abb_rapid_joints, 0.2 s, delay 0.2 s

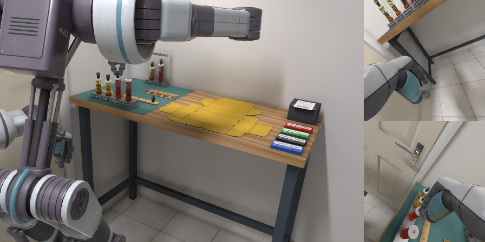R joints 111 38 -93 117 81 -50 8, 591 59 1003, -1 -1 -100, 30 95 -1, 0, tips 22 44 153, 25 68 155, 9 54 84. L joints -22 25 -17 141 -16 -58 36, 274 169 688, 0 0 -100, -100 0 0, 20, tips 22 -38 153, 30 -78 154, 6 -78 154. Torso joints 473. Base. Camera -753 -479 1333, 92 16 -36, 19 -98 6
T_ROB_R: MoveAbsJ [111.1,38.4,-93.4,117.2,80.9,-50.4,8.4], vmax, fine, tool0;
T_ROB_R: g_MoveTo 0.0;
T_ROB_R: Set_thumb [21.7,44.5,152.9];
T_ROB_R: Set_index [24.8,68.4,154.9];
T_ROB_R: Set_middle [8.9,53.7,84.0];
T_ROB_L: MoveAbsJ [-22.1,25.2,-16.8,140.5,-16.3,-58.2,35.8], vmax, fine, tool0;
T_ROB_L: g_MoveTo 19.7;
T_ROB_L: Set_thumb [21.5,-38.0,153.3];
T_ROB_L: Set_index [29.7,-77.7,154.4];
T_ROB_L: Set_middle [6.0,-78.4,154.3];
Set_torso [473.0];
Set_base [0.0,0.0,0.0];

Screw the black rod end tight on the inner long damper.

T_ROB_R: MoveAbsJ [109.5,36.9,-92.4,125.1,53.8,-65.3,57.0], vmax, fine, tool0;
T_ROB_R: Set_thumb [21.7,48.1,152.1];
T_ROB_R: Set_index [25.1,63.5,154.2];
T_ROB_R: Set_middle [8.9,54.7,79.7];
T_ROB_L: g_MoveTo 20.2;
T_ROB_L: Set_thumb [21.7,-37.7,153.4];
T_ROB_L: Set_index [29.7,-78.4,154.5];
T_ROB_L: Set_middle [6.0,-78.8,154.4];
Set_base [0.0,0.1,0.0];
